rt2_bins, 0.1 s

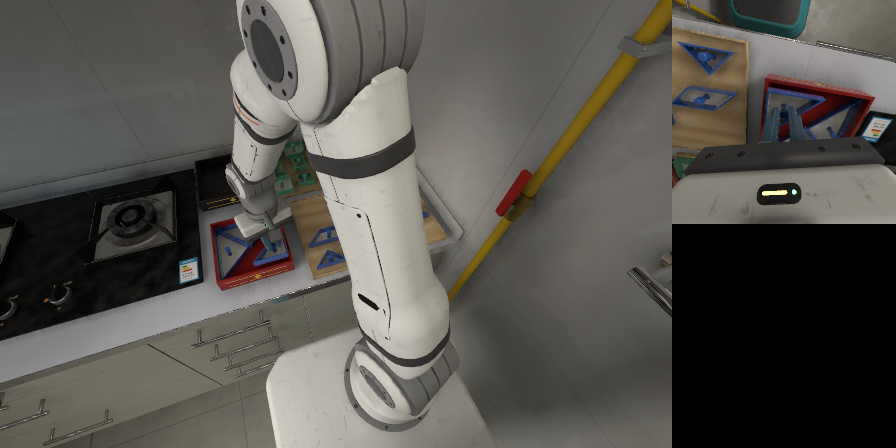R 413 143 86, 0 0 -100, -26 97 0, 11. Base. Camera -6 126 688, 57 -19 -80, -32 -95 0

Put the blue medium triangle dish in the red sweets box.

0 128 128 127 128 128 128 240 128 128 128
